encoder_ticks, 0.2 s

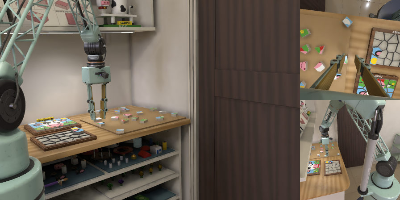R joints -38 37 106 1 38 -51, 612 459 75, -2 0 -100, -100 4 2, 42. Torso joints 7. Base. Camera -143 -883 425, 62 76 -18, 77 -64 -3
1617,2474,3254,2062,2477,1469,42,7,0,0,2048

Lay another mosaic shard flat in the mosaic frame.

1650,2508,3173,2051,2513,1445,42,7,0,0,2048
